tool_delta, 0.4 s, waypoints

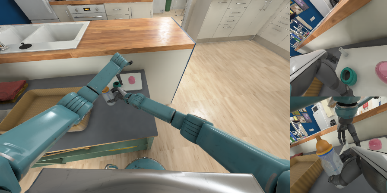R -224 501 357, -89 45 -11, -11 1 99, 50, tips 16 13 124, 22 78 125, 5 79 125. L -210 486 492, 0 100 0, 83 0 -55, 96, tips 15 9 124, 21 -102 125, 4 -105 125. Base. Camera 561, 0 81 58, 100 0 0

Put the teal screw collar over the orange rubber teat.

R499500500500500500485t504547483i498468491m500482495 L500501541500500500481t500490500i500509500m500510501
